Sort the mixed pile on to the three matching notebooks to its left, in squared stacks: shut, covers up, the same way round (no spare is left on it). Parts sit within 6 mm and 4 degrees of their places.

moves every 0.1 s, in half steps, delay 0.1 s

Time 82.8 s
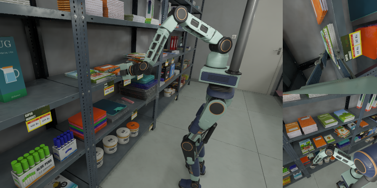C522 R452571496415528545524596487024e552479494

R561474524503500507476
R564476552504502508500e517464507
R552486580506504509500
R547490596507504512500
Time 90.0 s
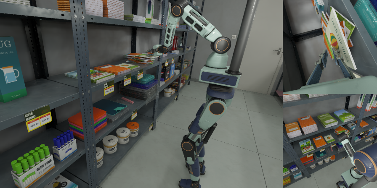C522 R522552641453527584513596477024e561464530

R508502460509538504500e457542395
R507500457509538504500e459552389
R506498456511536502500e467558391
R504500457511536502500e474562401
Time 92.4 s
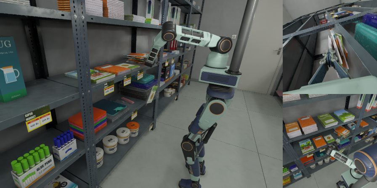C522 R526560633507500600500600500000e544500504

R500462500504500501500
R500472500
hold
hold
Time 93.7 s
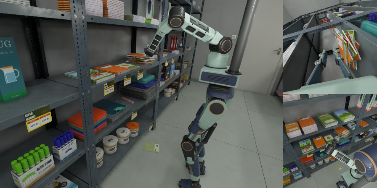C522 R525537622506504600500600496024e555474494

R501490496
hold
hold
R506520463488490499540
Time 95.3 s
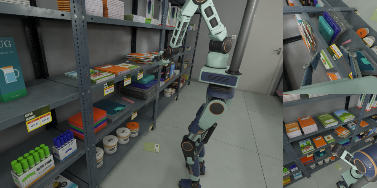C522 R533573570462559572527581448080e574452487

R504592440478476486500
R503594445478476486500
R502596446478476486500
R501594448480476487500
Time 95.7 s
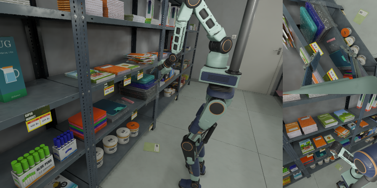C522 R534593557458573554545569443080e564459495

R501596448481476485500e453552541
R502596451482478483500e457556536
R503596449483478482500e458558537
R503596449483476482500e461562537
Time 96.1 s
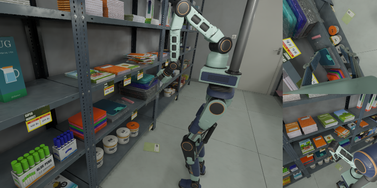C522 R534618544461585535565553445080e554472502

R503596449483476482500e465564534
R504596447483476482500e468568529
R503596449486478481500e472568527
R503596449487478479500e476570522
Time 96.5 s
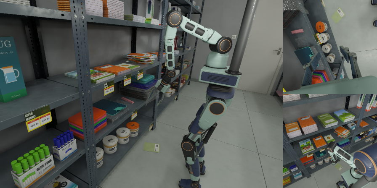C522 R535637534467592521579539452080e547487507

R503594449487476479500
R503592449489476481500
R504594450490478479500
R503596449491478477500
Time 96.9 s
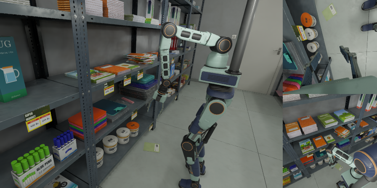C522 R536658523480598508591522464080e543504510

R503596449493478478500
R503596449493478478500
R504588455494478479500
R502552472496486488500
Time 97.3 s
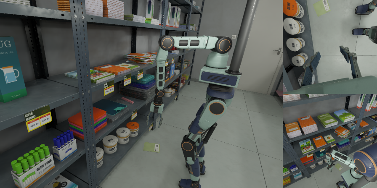C522 R537680511497600501598503479080e543524509

hold
R501500498499500502500
R500498500
R500500500
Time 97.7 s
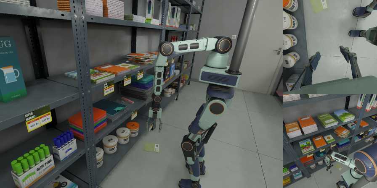C522 R537684509500600500599500483080e543526509

R500502500
R500510500e500510500
R500516500e500516500
R500522500e500522500
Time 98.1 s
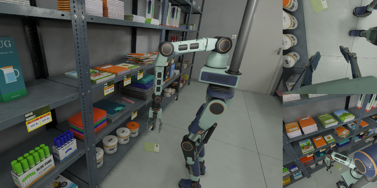C522 R537686509500600500599500483080e543528509

R500528500e500528500
R500534500e500534500
R497538501e500538500
R497544501e500546500
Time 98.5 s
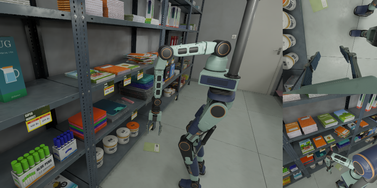C522 R537693509500600500599500483080e543536509

R500548500e500548500
R502548501e500548500
R500544500e500544500
R500544500e500544500
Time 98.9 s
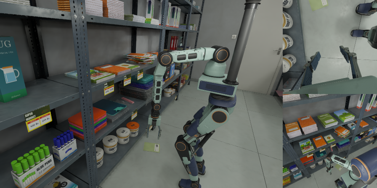C522 R537703509500600500599500483080e543546509

R501546498e500546500
R501544498e500544500
R500542500e500542500
R500542500e500542500
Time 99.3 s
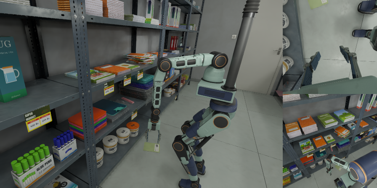C522 R537713509500600500599500483080e543556509

R500538500e500538500
R500538500e500536500
R500540500e500540500
R502542501e500542500
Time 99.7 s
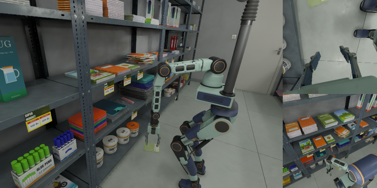C522 R537722509500600500599500483080e543565509

R500540500e500540500
R500538500e500538500
R500538500e500538500
R500538500e500538500
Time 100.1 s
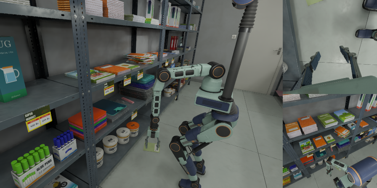C522 R537731509500600500599500483080e543574509

R500538500e500538500
R500538500e500538500
R500540500e500540500
R500538500e500538500
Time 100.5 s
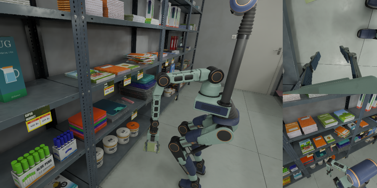C522 R537739509500600500599500483080e543582509

R500534500e500534500
R500534500e500534500
R500534500e500534500
R500534500e500534500
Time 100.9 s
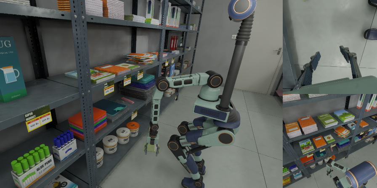C522 R537747509500600500599500483080e543590509

R500536500e500536500
R500538500e500538500
R500536500e500534500
R500534500e500534500
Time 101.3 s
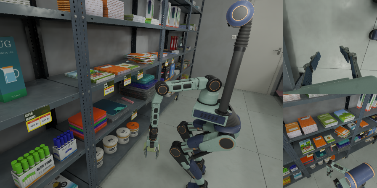C522 R537755509500600500599500483080e543598509

R500534500e500532500
R500536500e500536500
R500536500e500536500
R500534500e500534500
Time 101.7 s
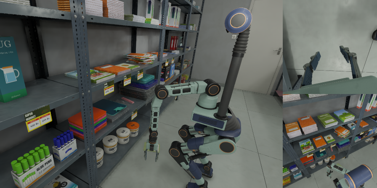C522 R537764509500600500599500483080e543606509

R500534500e500534500
R500534500e500534500
R500534500e500532500
R500534500e500534500
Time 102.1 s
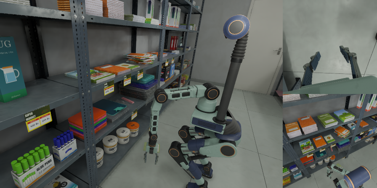C522 R537772509500600500599500483080e543613509

R500532500e500532500
R500532500e500532500
R500532500e500532500
R500532500e500532500
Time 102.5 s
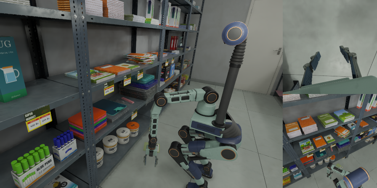C522 R537779509500600500599500483080e543620509

R500528500e498528499
R500522500e498522499
R500516500e498516499
R498510499
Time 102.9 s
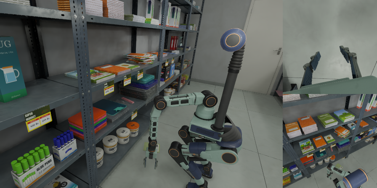C522 R537783509500600500599500483080e543625509

hold
hold
R502502501
hold
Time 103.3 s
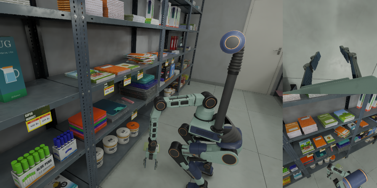C522 R537784509500600500599500483080e543626509

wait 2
B501497500
B503492500
B506487500
B508483500
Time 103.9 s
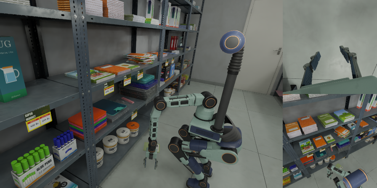C522 R537784511500600500599500483080e543626512

B509480500
B510476500
B511472500
B513469500
